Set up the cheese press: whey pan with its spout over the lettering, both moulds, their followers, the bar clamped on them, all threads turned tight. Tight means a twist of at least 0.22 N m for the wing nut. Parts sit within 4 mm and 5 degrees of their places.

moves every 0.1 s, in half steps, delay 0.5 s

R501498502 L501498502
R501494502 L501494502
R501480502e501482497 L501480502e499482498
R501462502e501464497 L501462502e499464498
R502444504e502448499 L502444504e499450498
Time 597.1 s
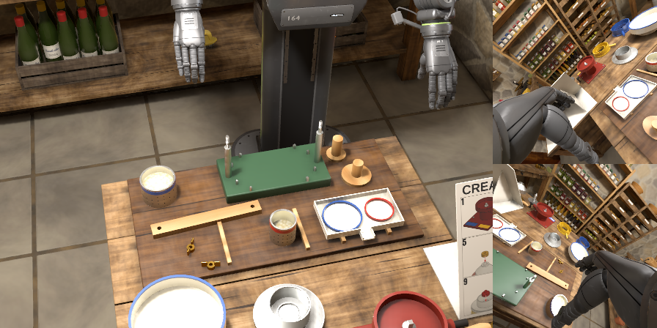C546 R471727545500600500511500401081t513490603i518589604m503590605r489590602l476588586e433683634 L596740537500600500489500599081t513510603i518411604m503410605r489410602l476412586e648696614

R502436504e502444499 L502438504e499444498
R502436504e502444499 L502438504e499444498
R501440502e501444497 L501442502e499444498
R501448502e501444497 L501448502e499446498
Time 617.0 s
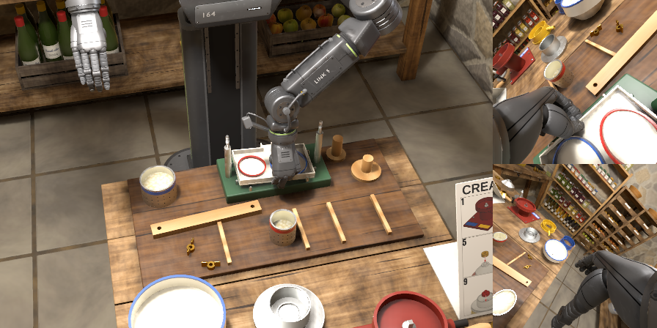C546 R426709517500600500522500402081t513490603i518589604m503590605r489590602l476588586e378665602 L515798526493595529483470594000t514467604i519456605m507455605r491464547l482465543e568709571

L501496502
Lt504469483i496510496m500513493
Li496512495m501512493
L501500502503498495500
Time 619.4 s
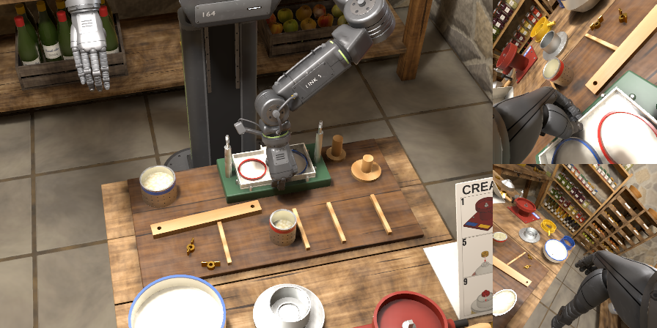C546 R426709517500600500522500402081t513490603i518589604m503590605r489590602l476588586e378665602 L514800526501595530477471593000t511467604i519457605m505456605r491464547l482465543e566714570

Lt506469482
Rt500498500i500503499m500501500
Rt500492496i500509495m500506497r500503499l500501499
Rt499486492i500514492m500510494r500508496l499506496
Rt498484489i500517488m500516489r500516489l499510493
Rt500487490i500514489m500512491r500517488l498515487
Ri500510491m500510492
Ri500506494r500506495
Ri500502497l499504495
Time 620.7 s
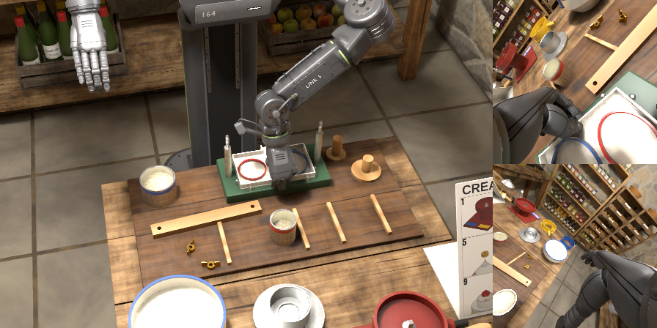C546 R426709517500600500522500402081t512469590i518609591m503608592r489610589l475602573e378665602 L514800526501595530477471593000t511467604i519457605m504456605r491464547l482465543e565714570

R442580504505502503500t500500499e451572492
R433616507508502504500e438602488
R440650510509498503500e434632485
R466674517509492503500e439658479 L501498502
R503690522509484501500e455674470
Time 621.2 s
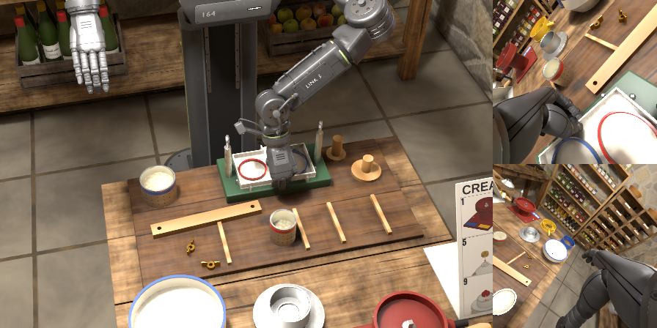C546 R425710517500600500522500402081t512469590i518610590m503610591r489611588l474605570e378666602 L514800526501595530478471593000t511467604i519457605m504456605r491464547l482465543e566714570

R546690527505476503500e473684462
R587676531500468500500e494688460
R618650534496466499500e517680453
R634616533492464496500
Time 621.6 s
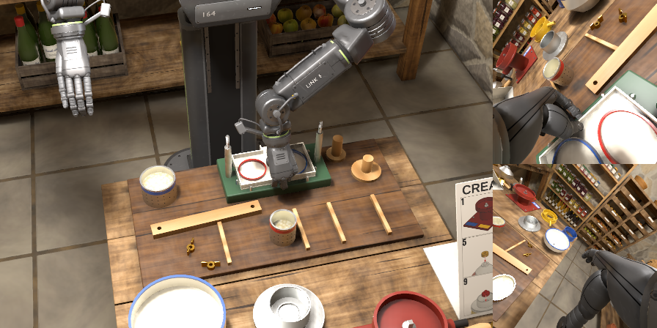C546 R415727517499600504521504402081t512469589i518610590m503610591r489611588l474605570e368681601 L515800526501595530478471593000t511467604i519456605m502456605r491464547l482465543e566714570

R634582531490468495500
R617554526490472495500
R586530521490480495500
R550516513
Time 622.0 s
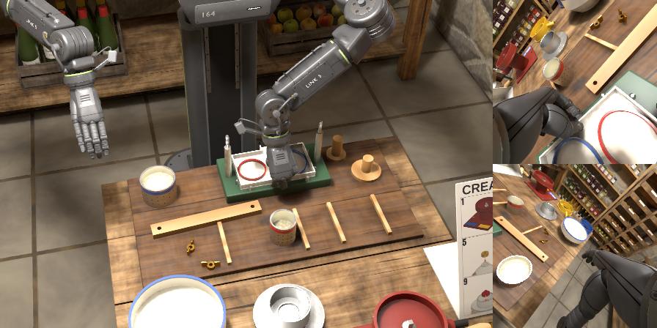C546 R419759521498600508532508406081t512469589i518610590m503610591r489611588l474605570e362711596 L514800526501595530478471593000t511467604i519456605m502456605r491464547l482465543e566714570

hold
hold
hold
hold
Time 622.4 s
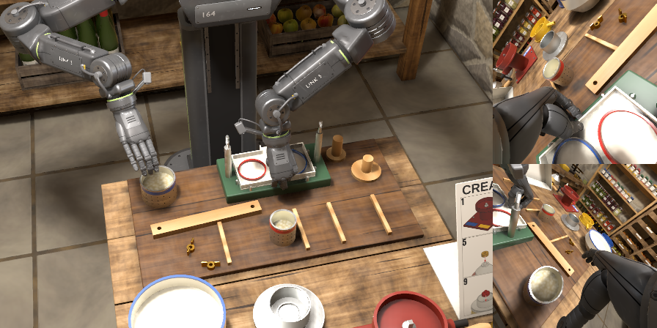C546 R440776525499600503550503413081t512469589i518610590m503610591r489611588l474605570e368736589 L515800526501595530478471593000t512467604i519456605m502456605r491464547l482465543e566714570

Lt505469482i497514493
R501498504
R501496504
hold
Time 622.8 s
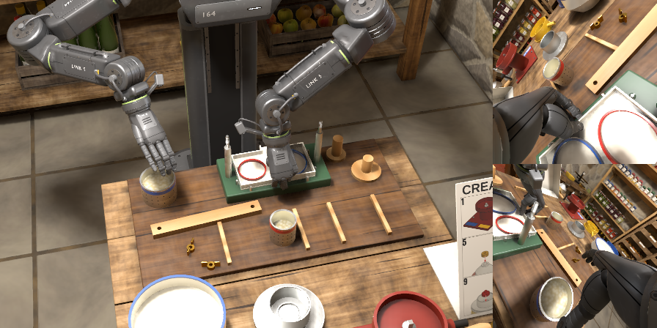C546 R446778527500600500554500416081t512469589i518610590m503610591r489611588l474605570e370741587 L515800526501595530478471593000t512467604i519456605m502456605r491464547l482465543e566714570

R501496504
Lm503513492
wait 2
R501510504t500503504i500497503m500497503r500496503l501497504 Lt503477489i500511496m501510495
R501524504t500504505i500495504m500495504r500495504l502496505e501504502 Lt501493498i500503499m500503499
R501544504t500504504i500495504m500495504r500495504l502496505 L501496502t500501500i499499500m500499500
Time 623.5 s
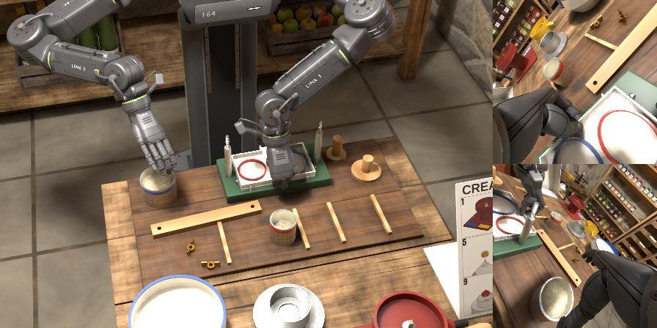C546 R446778527500600500554500416081t512469589i518610590m503610591r489611588l474605570e370741587 L514800526501595530478471593000t511467604i517456605m501456605r491464547l482465543e566714570

R501556502i500494504m500495504r500495504l501496504 L501494502m500498500
R503556501t500502501i500495503m500496503r500496503l501497503 L501492502t500501499i499498500m500497500
R503546503t500502501 L501488504t500501500i500498500m499497500
R501528504t500503502i500499501 L501474504t500506500i500493500m500494501r500500501l500500501
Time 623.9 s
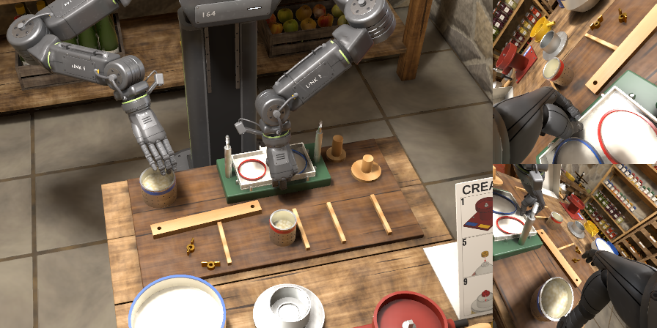C546 R446778527500600500554500416081t512470590i518610590m503610592r489610588l474605570e370741587 L515800526501595530478471593000t511467604i518456605m502456605r491464547l482465543e566714570

Rt500501501i500501500 L502456499497500499500t501511500i501488500m501488500r500501503l501502502
Rt500506503i500497501m500497501 L504430478492504501500t501515500i501485500m502484500l501503503
Rt500501500i501500500m500499500 L506416452484508501500t501516500i501482500m502482500r500501505l500501503
Rt500506503i500497502m500498501 L510434413476514503500t501517500i501482500m502482500l500500503e498476501
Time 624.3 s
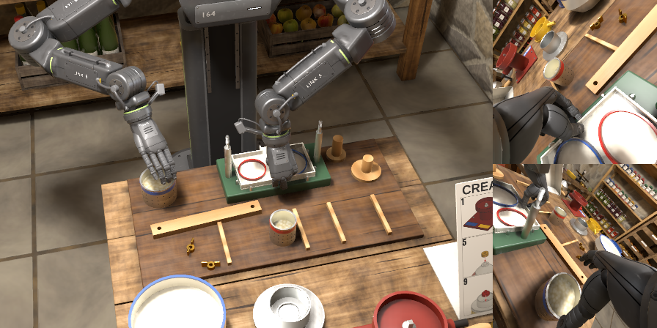C546 R446786527500600500554500416081t512474594i518602595m503603597r489603594l476599577e371743588 L514800526501595531478470593003t511470604i517454605m502454605r491464547l482465543e566714570

Rt500498499i500501500m500502500 L513464383468520504500t501518500i501482500m502482500r500500503l501501502e486498494
L516490365464520505500t500518500i501483500m501482500l501501502e478520490
L517506367464520505500t500513499i500491500r500500502
L514520399471514503500i500495499l500500501
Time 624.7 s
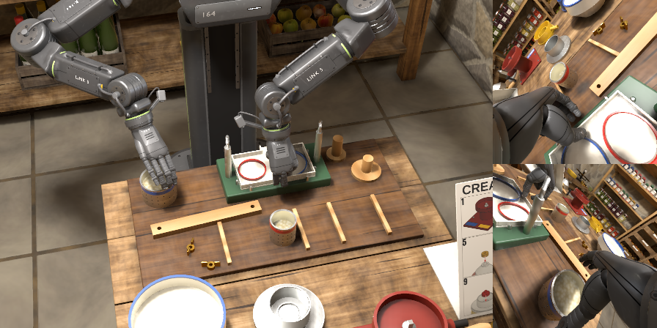C546 R446790527500600500554500416081t512477596i517601596m503601598r489603594l476599577e371744589 L515793525502596529478472593025t512480605i518443605m503442605r491465549l482467545e567710570

L509530436480510502500i500498499
L505526469l500500501
L503516489l500499501
hold
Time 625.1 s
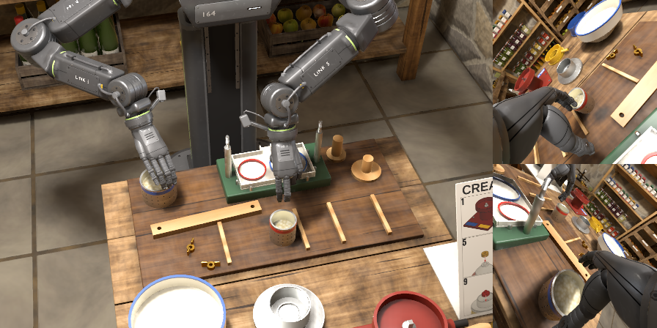C546 R446790527500600500554500416081t512478597i518600597m503602598r489603594l476599577e371745589 L516785507501599514488487598072t513502605i520418606m505418606r491466553l482468548e566708570

hold
hold
hold
R503508501
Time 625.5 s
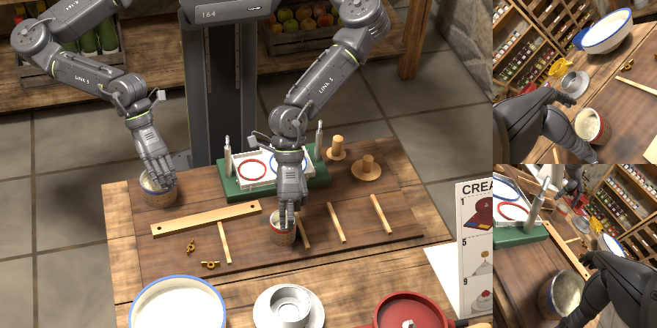C546 R446790527500600500554500416081t513477596i518601597m503602598r489603594l476599577e371744589 L518789493500600501494499600081t513509604i519416606m505412606r491466555l482468549e562714568

R503518501501500502500
R501532502
R501540502
R501538502
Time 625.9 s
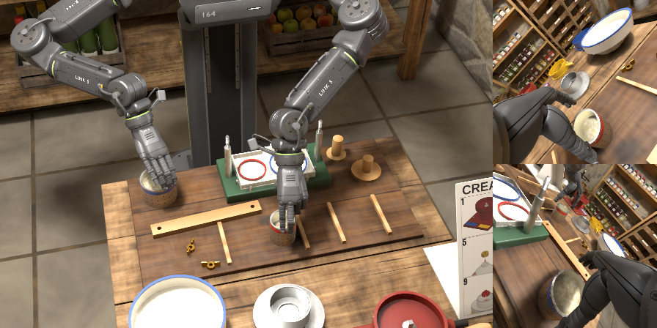C546 R446790527500600500554500416081t513477596i518601597m503602598r489603594l476599577e371744589 L518790492500600500495500600081t513509604i519416606m505412606r491466555l482467550e562715568

R501532502
R501520504
hold
hold
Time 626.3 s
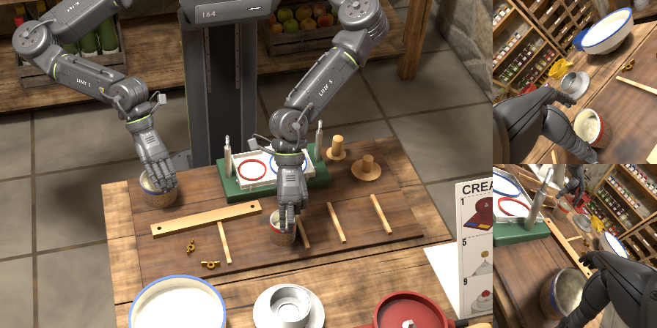C546 R446794527500600500554501416081t513477596i518601597m503602598r489603594l476599577e372746589 L518790492500600500495500600081t513509604i519416606m505412606r491466555l482467550e562715568

hold
R501498502
hold
Rt493501501i501498502m500494503r499496503
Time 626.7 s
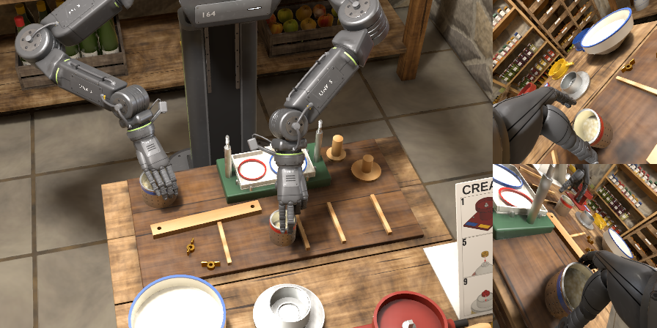C546 R446799527500600501554501416081t513477596i518601597m503602598r489603594l476599577e373748590 L518790492500600500495500600081t513509604i519416606m505412606r491466555l482467550e562715568

Rt494509505m500490503r499490504
Rt494513506m499490503r498490504
Rt493514505i501501500m499493503r497490503
Rt495521505i501502499m499494503r498490503
Rt498523504i501503499m499494503r499490502
Rt499523503m499493502r500490502
Rt499522502i500502499m499492502r499490502
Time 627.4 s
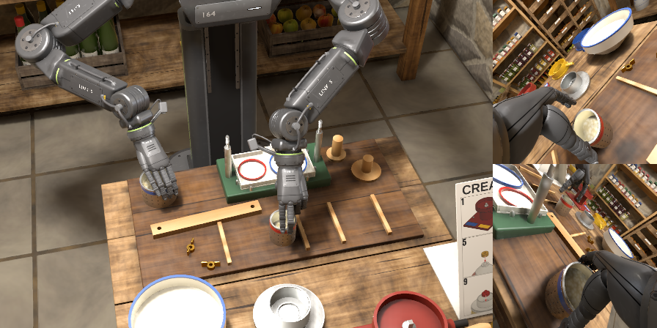C546 R446799527500600500554501416081t507480598i519600598m503597601r489598597l476599577e373749590 L518790492500600500495500600081t513509604i519416606m505412606r491466555l482467550e562715568

Rt498519502i500503499m500491502r500489502
hold
Rm501489501
Ri500501499m501490502
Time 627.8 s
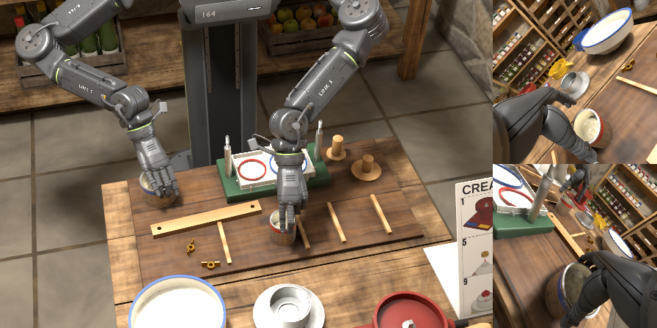C546 R446799527500600500554501416081t502496603i520601598m502591603r486589600l476599577e373748590 L518790492500600500495500600081t513509604i519416606m505412606r491466555l482467550e562715568

hold
hold
R503478501 L514490517500502500500t500499500i501497499m500501500
R506456500 L529478533
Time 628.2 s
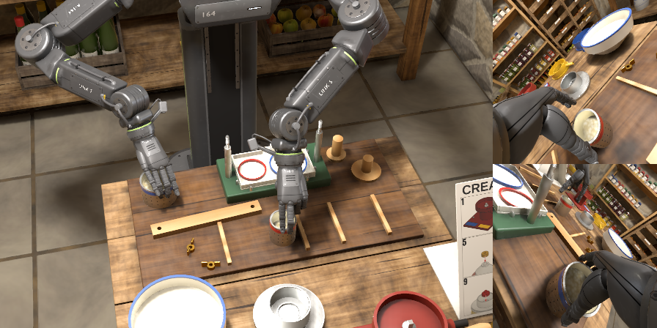C546 R446799527500600500554500416081t501498604i520605596m501593604r485590600l475599577e373748590 L518790492500600500495500600081t513509604i519416606m505412606r491466555l482467550e562715568

R528426489 L552460557500504500500
R558412477 L573446580498506501500e595444548
R596424459e578544416 L587434596500508500500
R626452448e602538392 L594430606500508500500i500498499
R646476445e615514380 L598428610503508501500
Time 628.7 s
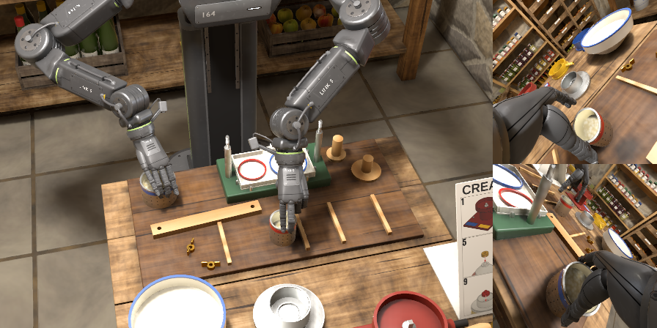C546 R446798527500600501554501416081t502498604i520603598m501593604r485590600l475599577e373748590 L519790493500600500495500600081t513508604i520416606m505413605r491466555l482467550e563715569

R657488452e619488378 L598426612503508501500
R662490474e617468387 L598424612503508501500
R663492499e619454399 L596424612502508499500
R659490532e615446413 L596426612502510499500e589500648
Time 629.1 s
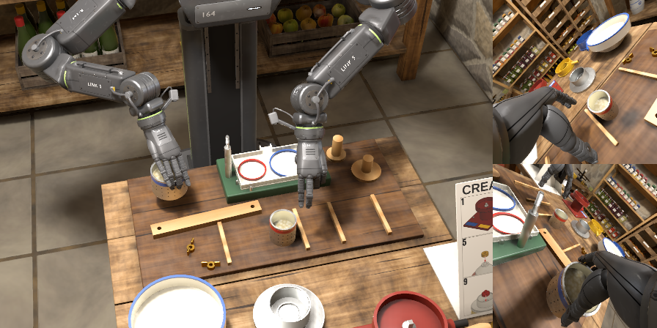C546 R457786522500600501554501416081t502498604i520603598m501593604r485590600l475599577e378751583 L530781506501600499498501600081t513508604i520416606m505413605r491466555l482467550e578707576

R649492560e613440426 L596426612502510499500e580520659
R635494589e608436438 L596426612502510499500
R622494608e611432448 L596426610502508499500
R608494617499498498500e615424457 L593428607502508499500
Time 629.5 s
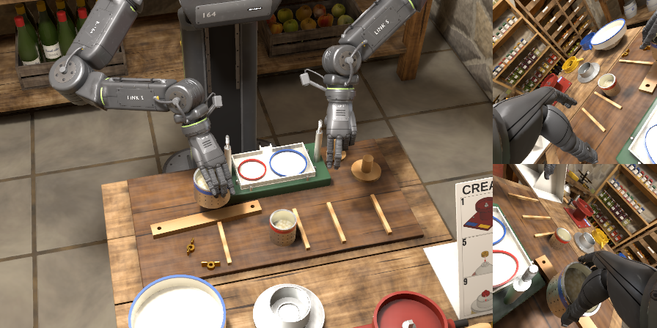C546 R483784515499600502554502416081t502498604i520603598m501593604r485590600l475599577e398751563 L547768524500600499503501600080t513508604i520417606m505413605r491466555l482467550e597698594

R595496615e616420468 L584436601503508501500
R569508592e596434480 L565462578503508501500
R545518561e573458492 L542492554
R520516531e541478497 L521504527
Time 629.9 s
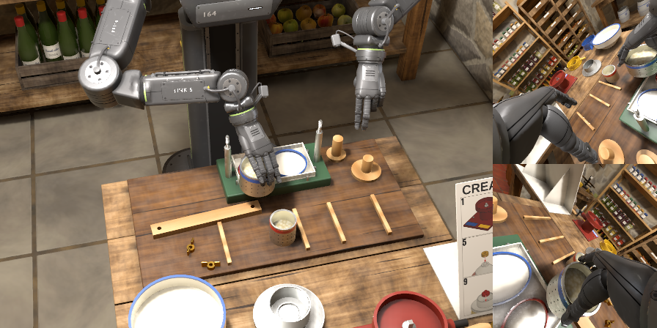C546 R508783525499600501554501416081t502498604i520603597m501593604r485590600l475599577e417742549 L564756542500600499508501600080t513508604i520417606m505413605r491466555l482467550e611699621

Re521488500 L508504512
hold
hold
R499498503500500500500
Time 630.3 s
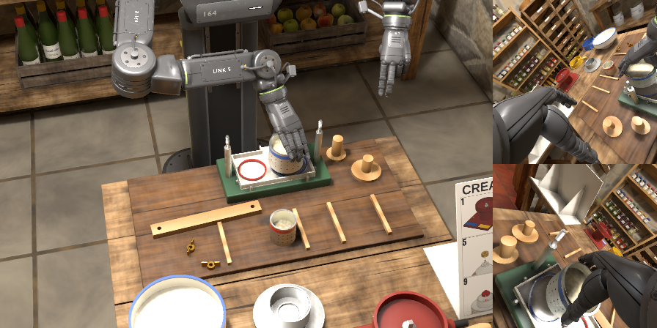C546 R524784543500600500554500416081t502498604i520603597m501593604r485590600l475599577e436730543 L577747557499600499512501599080t513508604i520417606m505413605r491466555l482467550e615709646

hold
hold
L496498501
R496496501 L494498502
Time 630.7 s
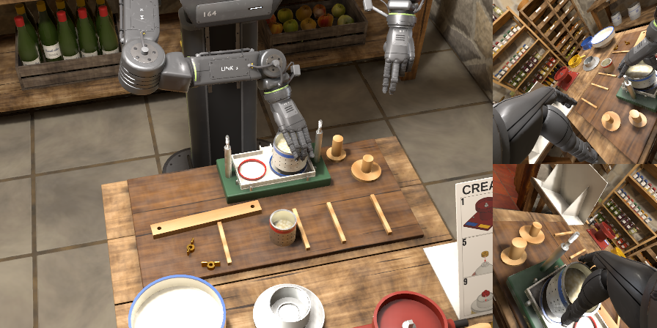C546 R525786545500600501554501416081t502498604i520603597m501593604r485590600l475599577e441727543 L579748559500600500513500599080t513508604i520417606m505413605r491466555l482467550e615712650

R494496502
L496498501
R496498501
R498498501
hold
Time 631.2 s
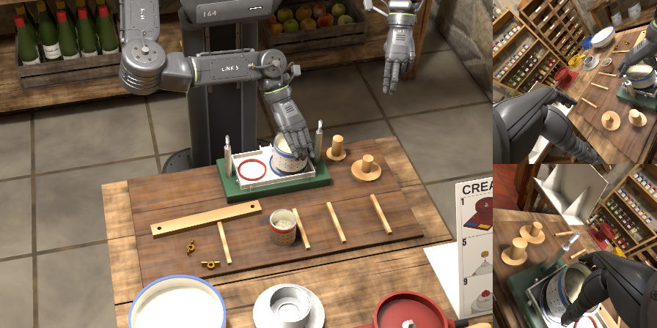C546 R526786545500600501554501416081t502498604i520603597m501593604r485590600l475599577e441727543 L579748559500600500513500599080t513508604i520417606m505413605r491466555l482467550e615712650

hold
R496496501499500498500
R494496502501502496500e493494498
R494500502502502493500e495486497
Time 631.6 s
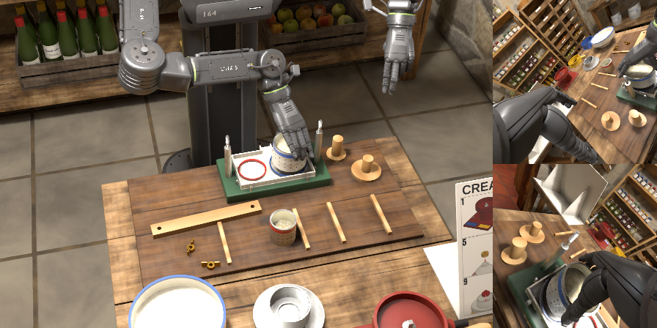C546 R525786545500600501554501416081t502498604i520604597m501593604r485590600l475599577e440727543 L579748559500600500513500599080t513508604i520417606m505413605r491466555l482467550e615712650

R496504501
R498506501e499490498
R498508501e502496499
R498508501e502498499
R498508501e504502501
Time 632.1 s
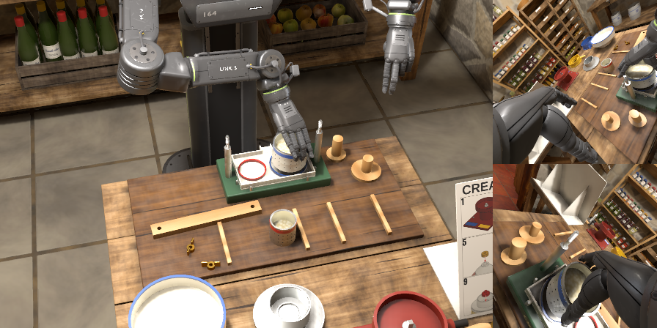C546 R525786545501600501554500416081t502498604i520604597m501593604r485590600l475599577e440727543 L579748559500600500513500599080t513508604i520417606m505413605r491466555l482467550e615712650

R496508501
R497510503
R496510501
hold
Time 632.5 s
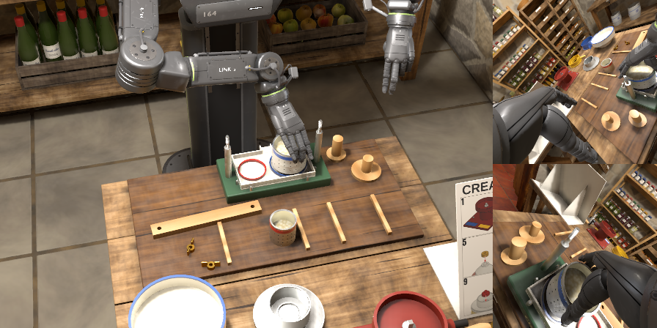C546 R525788545503600502554500416081t502498604i520604597m501593604r485590600l475599577e440725543 L579748559500600500513500599080t513508604i520417606m505413605r491466555l482467550e615712650

hold
R498500501
hold
hold
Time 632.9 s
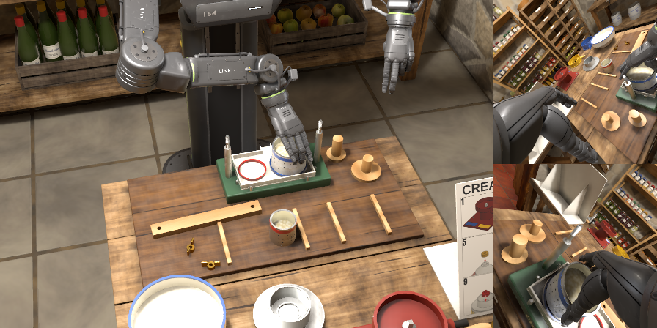C546 R525790545503600502554500416081t502498604i520604597m501593604r485590600l475599577e440726543 L579748559500600500513500599080t513508604i520417606m505413605r491466555l482467550e615712650

Rt499509501m500495501r501494501 Lt500501500i500495499m500499500
R498498501t500499500i500501500m500499500r500499500l500500501
Ri500501499m500501499r500501500l500501499
Rt500499500i500502499m500502499r500502500l500501499 L496500499
Rt500499500i500503498m500503499r500502500l500503497 L484506488499504498500
R498494501t500499499i500503497m500503498r499502500 L470516472499506498500
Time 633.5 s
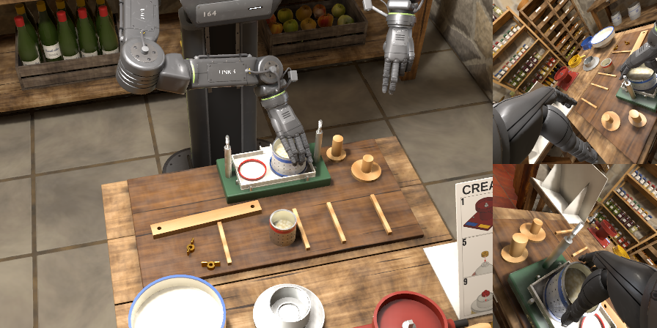C546 R525790545503600502554500416081t502498604i520604596m501593604r485590600l475599577e440727543 L579748559500600500513500599080t513508604i520417606m505413605r491466555l482467550e615712650

R498480501t503487494i499502497m501507495r501509496l499505494 L448530447500512500500
R497462497t507486495i498496502m502504497r502506497l500504495e498460494 L428542424500516500500
R488446475502502499500t507490496i498493504m502500499e489436493 L412552408500520500500
R479444446503506501500t505496499i499492505r503500500l501501499e479432494 L403558399498522501500
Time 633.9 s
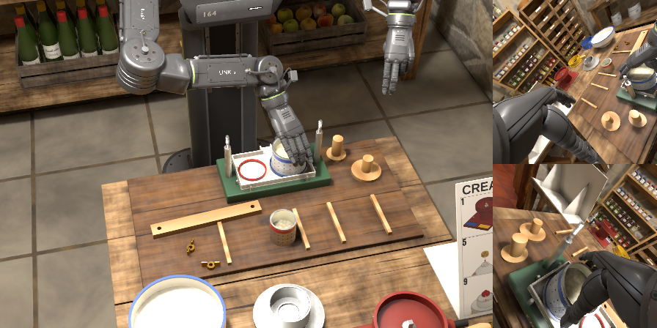C546 R525790545503600502554500416081t502495603i520606595m501595603r485592600l475599577e440727543 L579748559500600500513500599081t513509604i520412605m505412606r491466555l482467550e615712650

R461468411503510501500t503499500i500494503m501498501l501500500e461458498 L398560396498524501500
R447496387501514504500t503499500i500497502l501498502e448488500 L395560395498524501500
R430520377501516504500l501497503e438514503 L395560393498524501500
R416532380503516503500l501497503e437522505 L395562393498524501500
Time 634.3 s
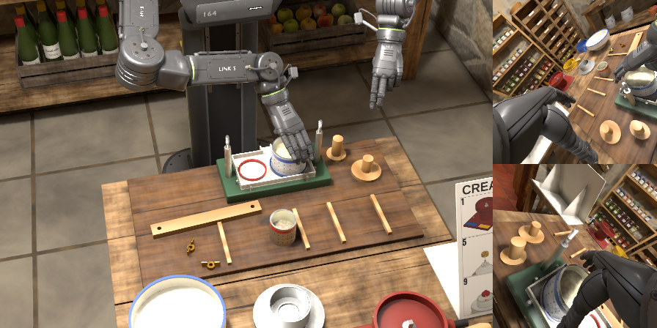C546 R525786544503600502554500416081t507484599i518606595m502601599r487599597l474602573e440725542 L570754549500600500520500598081t513509604i520412605m505412606r491466555l482467550e615706639

R399538393503518503500t501500500i500499500l501497503e432522509 L395562393498524501500
R384538407501518504500l500497503e426516513 L395562393498524501500
R371538425501518504500l500497503e419512517 L395560393496524501500
R364538442501516504500r500499500e414506521 L397560394496524501500
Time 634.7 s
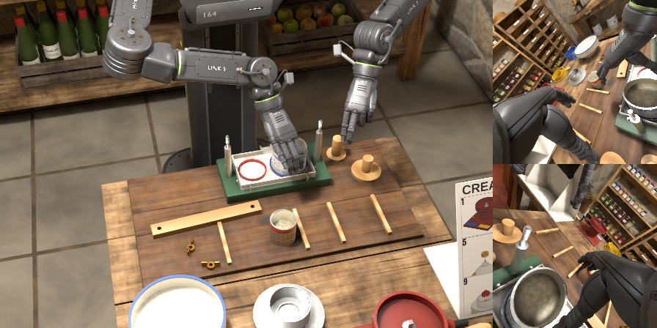C546 R518782529502600503549502413081t511481599i518599599m503598600r489599597l475601575e434716542 L554764532500600501533499594081t513509604i520412605m505412606r491466555l482467550e608699613

R363534459503516503500 L400560397496524501500
R372532473503514503500 L409556405496522499500
R403536487 L432554431496516501500
R439540494501506502500 L458550459
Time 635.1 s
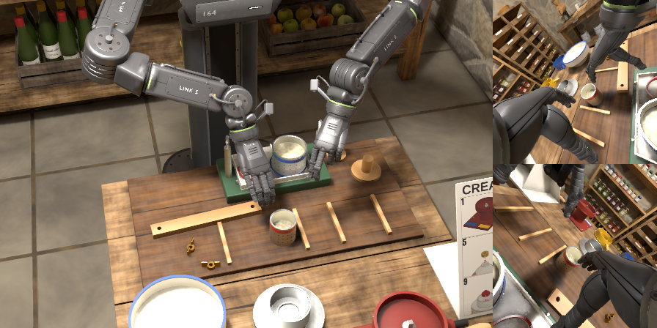C546 R502788511500600505539505408081t513481599i518597599m503598600r489599597l476597578e423719543 L537774513500600502546498589081t513509604i520412605m505412606r491466555l482467550e594701590

R470528499 L481536481498504501500
hold
R499504503
hold
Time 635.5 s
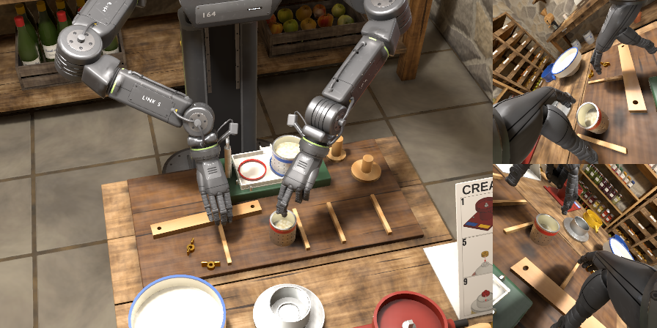C546 R479795504499600507531507405081t513481599i518597599m503598600r489598597l476596580e408721547 L521784496501600501558499582081t513509604i520412605m505412606r491466555l482467550e576713574

hold
hold
hold
hold
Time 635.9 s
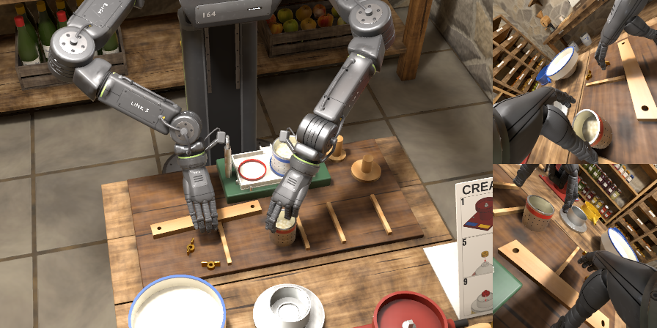C546 R474799503498600507529507405081t513481599i518597599m503598600r489598597l476596580e403723549 L517790492500600500560499580081t513509604i520412605m505412606r491466555l482467550e568721571

R503496503 L504498505
R505496503
hold
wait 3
Ri500500501
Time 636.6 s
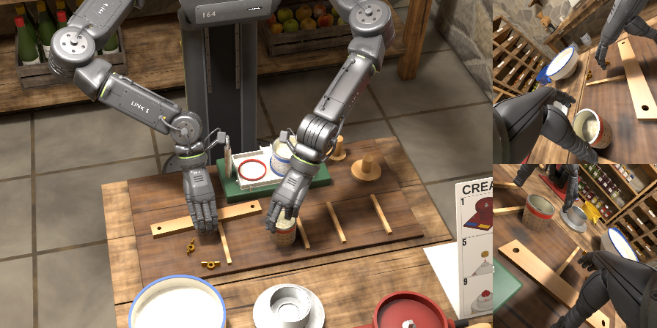C546 R474799504498600507529507405081t513481599i518597599m503598600r489598597l476596580e403723549 L518790492500600500560500580081t513509604i520412605m505412606r491466555l482467550e568721571

Rt500501501i501498502m500499501r500493502l500499501
Rt500504503i501494504m501496503r500465501l501482509
Rt500507504i502492504m502493504r502441481l504453505
Rt500507503m502493503r502450463l506441481
Rm501495502r503474461l504460463
Ri500499501l503485467
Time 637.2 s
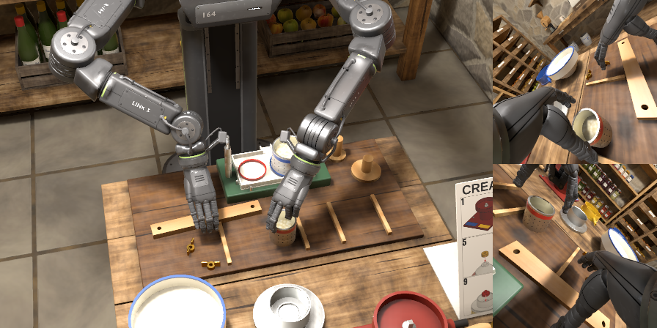C546 R474799504498600507529507405081t513481599i518598599m503598600r489598597l476596580e403723549 L518790492500600500560500580081t513509604i520412605m505412606r491466555l482467550e568721571

Rl501499487
Rl500501496
Rr500500498l501500498 Lt500498501i500501501
L501504502t500493501i500506501m500504500
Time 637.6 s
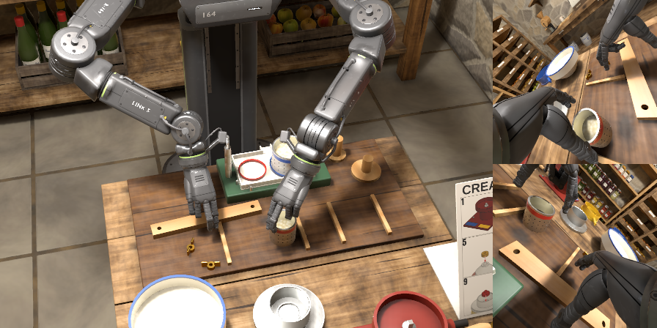C546 R474799504498600507529507405081t513488603i520590604m505591604r491536571l481538575e403723549 L518790492500600500560500580081t513509604i520412605m505412606r491466555l482467550e568721571

L499512503t500495501i500505501
Rl500500499 L499524503t500497500i500502500m500504500
L499534503i500498499m500504500
L501538502i500497498m500504500
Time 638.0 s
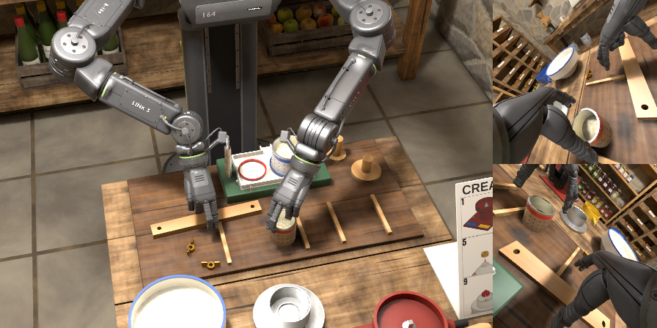C546 R474799504498600507529507405081t513489603i520589604m505590605r491533557l482533552e403723549 L518790492500600500560500580081t513509604i520412605m505412606r491466555l482467550e568721571

L499536504t500499499i500496498m500505500
L499524504498500501500t500498499i501496498m500505500
Lt500496500i501494498m500505500
Lt500495500i500492498m500505500
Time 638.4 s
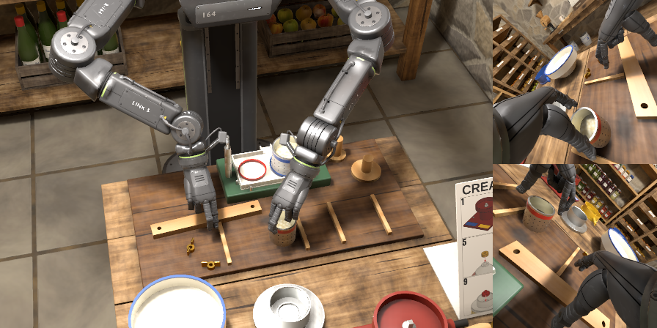C546 R474799504498600507529507405081t513489603i520589604m505589605r491533556l482533550e403723549 L518793492500600500560500580073t513504605i520421607m505417605r491466555l482467550e567722571

Lt500495500i500493498m500505500
Lt500495500m500505500
Lt500495500m500502500
Li500502500m500502499
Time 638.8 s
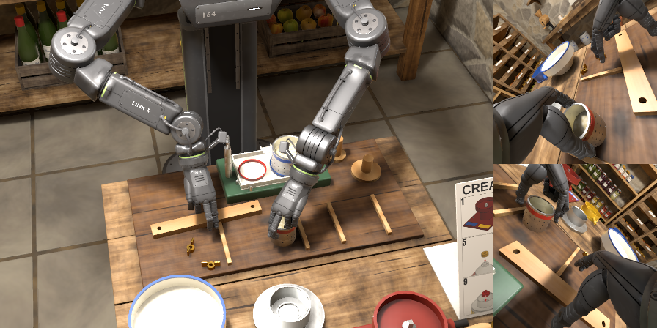C546 R474799504498600507529507405081t513489603i520589604m505589605r491533555l482533550e403723549 L517799492500600500560500580067t513501604i520420607m505423605r491466555l482467550e566727571

Lt500487500i500507502m500506499r500500499l501500498
L501498502t501479498i500510502m500511498r500500498
Lt501477498i499510502m500512498l501500498
Li499508501m500515497r500500498l500500498
Lt500479497m500517497r500500498
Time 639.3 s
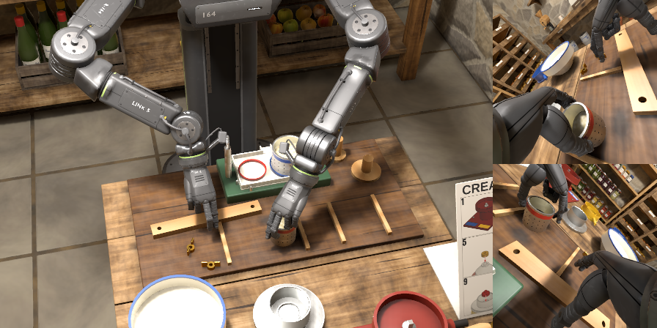C546 R474799504498600507529507405081t513489603i520589604m505589605r491533555l482533550e403723549 L517799492500600500560500580063t513496604i520413605m505427606r491466555l482467550e566727571

Lr500500498l500500498
Lt500478497i500504500r500500498
L501482504e499486496
L499462504r500500498l501499498
L494432521
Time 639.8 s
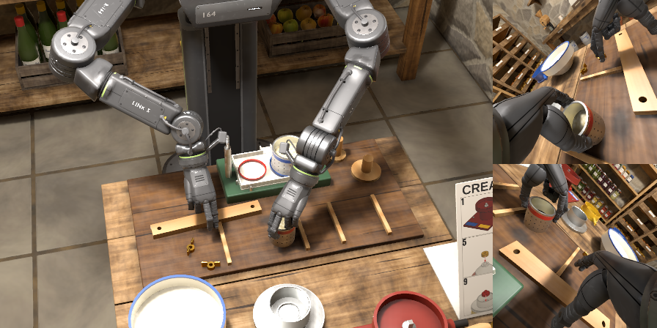C546 R474799504498600507529507405081t513489603i520589604m505589605r491533555l482533550e403723549 L517799492500600500560500580055t514492605i519423607m505426605r491466553l482467548e566727571

L485412545
L472420582t499478496i500503500r500499498l500499499
L459444616e543412522
L450470642503500501500e536432522
L447484651e537460524
